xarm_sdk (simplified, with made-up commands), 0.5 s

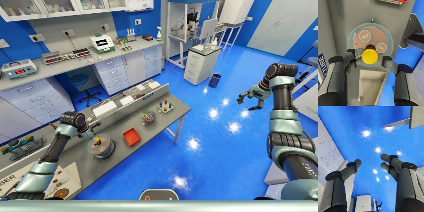R 564 -526 333, 8 -2 -100, 88 46 6, 45, tips 0 -31 146, 12 30 147, -12 31 147. L 419 403 161, 0 0 -100, -73 -68 0, 30, tips 0 23 145, 12 -25 147, -12 -24 147. Base. Head 0 48. Camera 133 1 808, 67 0 -75, 0 -100 0
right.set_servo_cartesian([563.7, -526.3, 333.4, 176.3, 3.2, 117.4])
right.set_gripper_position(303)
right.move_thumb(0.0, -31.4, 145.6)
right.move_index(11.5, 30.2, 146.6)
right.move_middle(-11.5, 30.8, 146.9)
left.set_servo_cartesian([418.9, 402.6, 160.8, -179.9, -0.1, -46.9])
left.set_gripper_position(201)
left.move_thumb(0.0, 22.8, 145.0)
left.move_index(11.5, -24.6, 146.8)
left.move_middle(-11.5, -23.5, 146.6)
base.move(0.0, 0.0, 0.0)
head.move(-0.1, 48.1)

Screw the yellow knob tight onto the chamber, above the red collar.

right.set_servo_cartesian([563.6, -526.9, 333.1, 176.2, 3.2, 117.4])
right.set_gripper_position(304)
right.move_thumb(0.0, -30.7, 145.6)
right.move_middle(-11.5, 30.4, 146.9)
left.set_servo_cartesian([418.1, 404.1, 160.8, -179.9, 0.1, -110.1])
left.set_gripper_position(103)
left.move_thumb(0.0, 14.4, 142.5)
left.move_index(11.5, -15.0, 144.6)
left.move_middle(-11.5, -15.0, 144.4)
head.move(0.1, 48.1)
